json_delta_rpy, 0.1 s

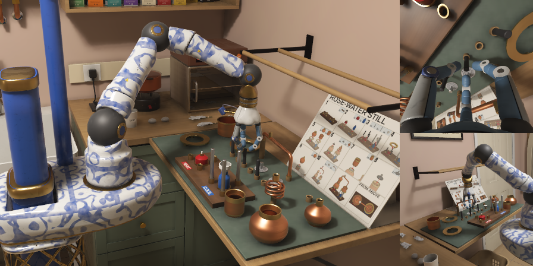R 531 22 89, 0 0 -100, 96 29 0, 25, tips 0 -20 147, 18 11 147, -18 10 147. Base. Camera -116 -1215 708, 33 86 -38, 94 -35 3

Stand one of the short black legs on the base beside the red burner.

{"arm": {"position": {"x": -0.9, "y": 0.4, "z": -4.6}, "grip": 0.11, "thumb": {"thumb_x": 0.0, "thumb_y": 2.8, "thumb_z": 0.0}, "index": {"index_x": -1.4, "index_y": -0.8, "index_z": 0.1}, "middle": {"middle_x": 2.1, "middle_y": -1.3, "middle_z": 0.1}}}
